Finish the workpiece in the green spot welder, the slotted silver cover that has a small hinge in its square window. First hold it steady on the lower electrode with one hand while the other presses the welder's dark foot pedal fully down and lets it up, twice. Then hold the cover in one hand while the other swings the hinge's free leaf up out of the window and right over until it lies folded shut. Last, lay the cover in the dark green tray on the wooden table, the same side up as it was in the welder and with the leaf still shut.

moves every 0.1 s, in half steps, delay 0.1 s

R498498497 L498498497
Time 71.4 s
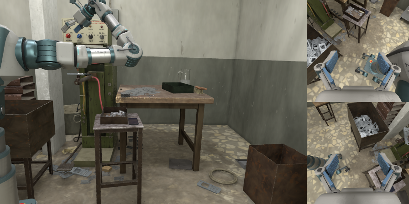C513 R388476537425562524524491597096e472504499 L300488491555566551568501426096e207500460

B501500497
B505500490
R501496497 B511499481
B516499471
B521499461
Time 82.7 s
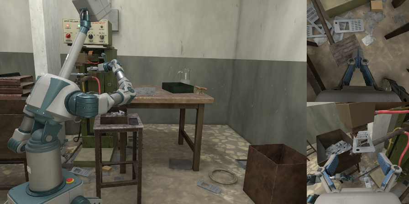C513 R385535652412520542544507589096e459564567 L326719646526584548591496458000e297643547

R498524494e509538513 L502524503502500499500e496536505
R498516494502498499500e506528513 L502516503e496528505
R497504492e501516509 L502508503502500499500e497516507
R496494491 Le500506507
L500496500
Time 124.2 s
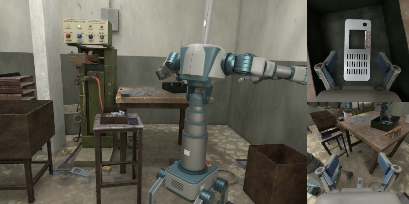C513 R661544634417528548550500586095e704524528 L564577782494585553599500511096e520540689

L504414466
L503408462498500501500e496480505
L503408462e502480506
L502420467
L502440474
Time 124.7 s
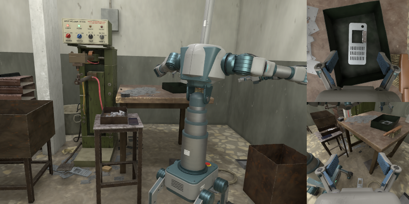C513 R661544634417528548550500586095e704524528 L565555774494585553599501511096e515534690

L502464484
L502482492
hold
hold
hold
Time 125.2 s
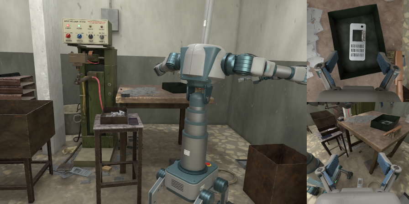C513 R661544634417528548551500586095e704524528 L565549772494585552599501511096e515532690

hold
hold
hold
hold
hold
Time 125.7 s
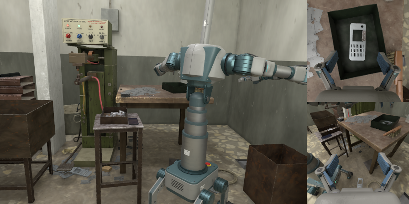C513 R661544634417528548551500586095e704524528 L565549772494585552599501511096e515532690

done
